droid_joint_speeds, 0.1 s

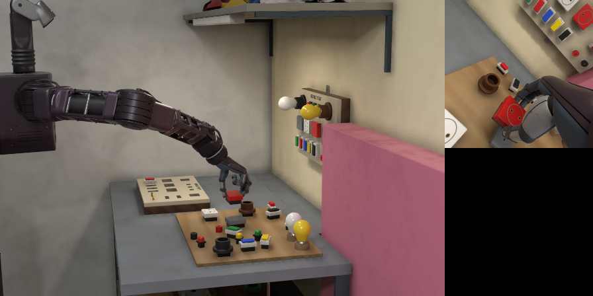R joints 92 56 -113 91 56 -44 59, 586 -279 102, 0 -1 -100, 100 -8 0, 38, tips 13 12 105, 20 63 106, 5 63 105, -8 33 51, -18 33 45. Torso joints 710. Base. Camera -125 -1904 564, 38 91 -18, 92 -39 -2

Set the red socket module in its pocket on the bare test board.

[-0.12, -0.32, 0.17, 0.42, -0.38, -0.56, 0.74, 0.71, 0.000, 0.000, 0.000, 0.000, 0.000, 0.000, 0.000, 0.000, 0.000, 0.000, 0.000, 0.000, 0.000, 0.000, 0.000, 0.000, 0.000, 0.000, 0.00]
